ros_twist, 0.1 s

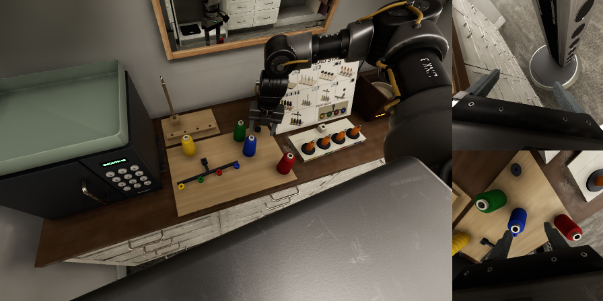R 481 -316 1063, -2 1 -100, -52 -85 0, 66. L 124 202 909, -9 -66 -75, -57 65 -51, 110. Base. Head -22 57. Camera 116 -25 1620, 50 -20 -84, -37 -93 0

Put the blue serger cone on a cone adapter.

right_twist: {linear: {x: 0.003, y: 0.015, z: -0.007}, angular: {x: 0.00, y: 0.00, z: 0.00}}
right_gripper: {position: 0.066}
left_twist: {linear: {x: 0.000, y: 0.000, z: 0.000}, angular: {x: 0.00, y: 0.00, z: 0.00}}
left_gripper: {position: 0.110}
cmd_vel: {linear: {x: 0.000, y: 0.000}, angular: {z: 0.00}}
head: {pan: 0.00, tilt: 0.00}
